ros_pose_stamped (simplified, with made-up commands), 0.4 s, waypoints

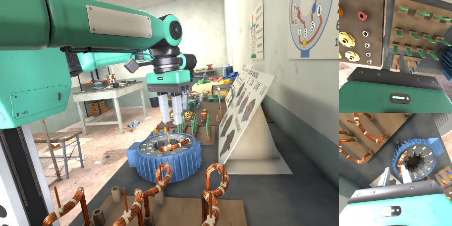R 629 -95 989, -3 1 -100, -85 53 3, 32. L 594 340 923, -14 -1 -99, -1 -100 1, 21. Base. Camera 749 -571 1122, -25 94 -23, 97 22 -13
right_pose: {position: {x: 0.6295, y: -0.0953, z: 0.9887}, orientation: {x: 0.486, y: -0.874, z: -0.011, w: 0.009}}
right_gripper: {position: 0.0323}
left_pose: {position: {x: 0.5938, y: 0.3404, z: 0.9228}, orientation: {x: 0.998, y: -0.004, z: -0.069, w: 0.003}}
left_gripper: {position: 0.0215}
base: {forward: 0.0000, left: 0.0000, turn_left: 0.000}

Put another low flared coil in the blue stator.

right_pose: {position: {x: 0.6397, y: -0.2206, z: 0.9615}, orientation: {x: 0.672, y: -0.740, z: -0.022, w: 0.018}}
left_pose: {position: {x: 0.5941, y: 0.3391, z: 0.9232}, orientation: {x: 0.998, y: -0.004, z: -0.069, w: 0.003}}
